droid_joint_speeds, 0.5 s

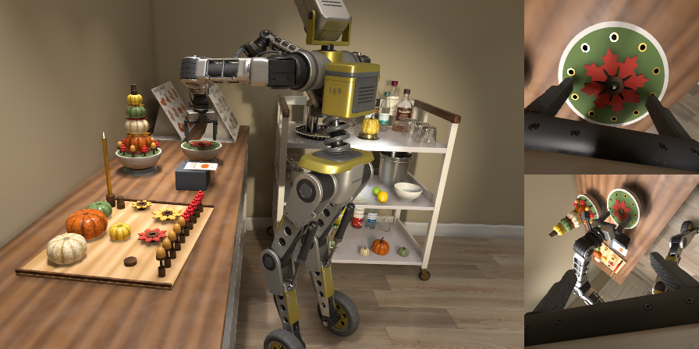R joints 87 26 -57 53 -65 96 -133, 557 -98 395, -12 75 -65, -26 -65 -71, 110. L joints 88 28 -108 73 93 -67 23, 543 160 112, 7 -4 -100, -38 -93 1, 109. Torso joints 438. Base. Camera -742 1089 520, 66 -67 -34, -70 -71 4

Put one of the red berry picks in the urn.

[0.00, 0.00, 0.00, -0.01, 0.00, 0.00, -0.01, 0.00, 0.17, 0.71, -0.15, 0.75, -0.18, 0.09, 0.11, 0.01, 0.001, 0.000, 0.000, 0.000]
